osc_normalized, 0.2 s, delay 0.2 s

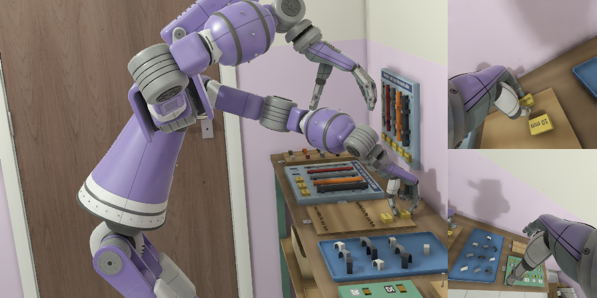R 422 -413 359, 0 0 -100, 96 -29 0, 96, tips 15 -12 123, 21 106 124, 4 106 125, -13 107 122. L 629 -139 9, 0 0 -100, -99 -14 0, 14, tips 15 -27 124, 15 -67 125, 6 -43 74, -10 -41 66. Base. Camera 154 -1756 626, 1 97 -25, 100 -3 -8

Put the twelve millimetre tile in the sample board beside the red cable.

[0.000, 0.000, 0.000, 0.000, 0.000, 0.000, -1.00, 0.000, 0.000, 0.000, 0.000, 0.000, 0.000, 0.000, 0.000, 0.000, 0.000, 0.000, 0.000, 0.000, 0.000, 0.000, 0.000, 0.000, 0.000, 0.85, -0.001, -0.029, 0.000, 0.002, 0.023, 0.000, 0.000, 0.000, 0.000, 0.000, 0.000, 0.000, 0.000, 0.000, 0.000]
